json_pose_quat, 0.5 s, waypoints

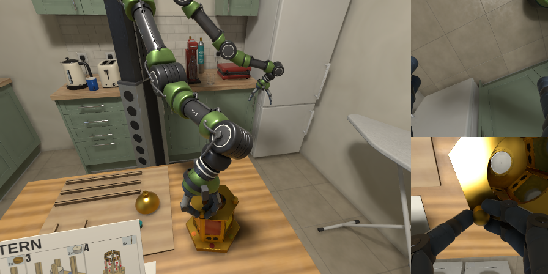R 490 -645 1020, 2 0 -100, 84 54 1, 8, tips 0 -14 144, 12 11 145, -12 11 145. L 567 399 953, 0 0 -100, -100 0 0, 126, tips 0 75 145, 12 -74 147, -12 -74 147. Base. Camera 601 -964 1484, -26 80 -54, 95 31 1
{"right": {"position": [0.490, -0.645, 1.020], "rotation": [0.007, 0.479, 0.878, 0.004], "gripper": 0.008, "thumb": [0.000, -0.014, 0.144], "index": [0.012, 0.011, 0.145], "middle": [-0.012, 0.011, 0.145]}, "left": {"position": [0.567, 0.399, 0.953], "rotation": [0.000, -0.707, 0.708, 0.001], "gripper": 0.126, "thumb": [0.000, 0.075, 0.145], "index": [0.012, -0.074, 0.147], "middle": [-0.012, -0.074, 0.147]}, "base": [0.000, 0.000, 0.000]}

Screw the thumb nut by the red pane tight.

{"right": {"position": [0.489, -0.644, 1.021], "rotation": [-0.002, 0.707, 0.707, -0.001], "gripper": 0.014, "thumb": [0.000, -0.018, 0.145], "index": [0.012, 0.015, 0.145], "middle": [-0.012, 0.015, 0.145]}, "left": {"position": [0.568, 0.399, 0.953]}, "base": [0.000, 0.000, 0.002]}
